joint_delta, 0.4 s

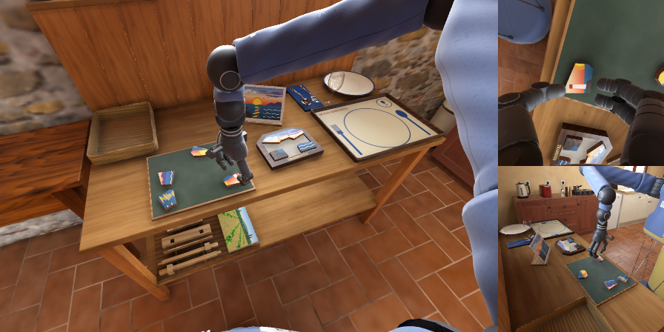R joints 104 20 -109 118 -71 4 152, 621 18 50, 3 1 -100, 82 57 3, 48, tips 0 -36 159, 15 34 160, -15 35 160. Torso joints 583. Camera 135 -7 627, 66 -4 -75, -5 -100 0

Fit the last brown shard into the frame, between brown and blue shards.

R496492500490495514500499t500500499i500500500m500500500
